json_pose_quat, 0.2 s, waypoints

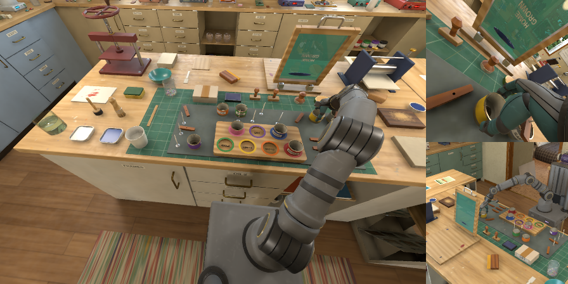R 597 -271 43, 0 0 -100, 97 -26 0, 52, tips 13 7 105, 18 72 105, 3 72 106. Base. Head 6 54. Camera 12 165 572, 58 6 -81, 10 -99 0
{"arm": {"position": [0.597, -0.271, 0.043], "rotation": [0.001, 0.793, 0.610, 0.000], "gripper": 0.052, "thumb": [0.013, 0.007, 0.105], "index": [0.018, 0.072, 0.105], "middle": [0.003, 0.072, 0.106]}, "base": [0.000, 0.000, 0.000], "head": [0.102, 0.950]}

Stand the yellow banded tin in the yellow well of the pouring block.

{"arm": {"position": [0.594, -0.269, 0.059], "gripper": 0.037, "thumb": [0.013, 0.011, 0.105], "index": [0.018, 0.069, 0.105], "middle": [0.004, 0.071, 0.105]}}
